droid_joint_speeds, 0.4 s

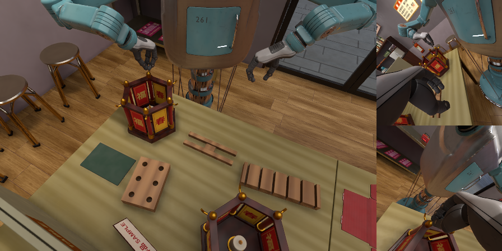R joints 47 71 -41 129 116 -91 -74, 269 -253 1018, 0 -1 -100, -61 79 -1, 0, tips 15 43 123, 24 50 125, 6 50 125. L joints 81 59 -75 125 102 -63 -30, 360 141 1033, 0 0 -100, 2 100 0, 30, tips 15 -25 125, 24 -69 125, 7 -69 125. Torso joints 344. Base. Camera 907 -156 1500, -60 6 -80, 7 100 3

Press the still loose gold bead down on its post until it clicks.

[-0.14, 0.00, -0.06, -0.05, -0.12, 0.09, -0.14, 1.00, -0.005, -0.041, 0.017, 0.008, 0.019, 0.009, 0.002, 0.020, 0.012, 0.00, -0.01, 0.00, -0.01, 0.00, 0.00, 0.00, 0.69, 0.000, 0.000, 0.000, 0.000, 0.000, 0.000, 0.000, 0.000, 0.000, 0.000, 0.000, 0.000, 0.000]
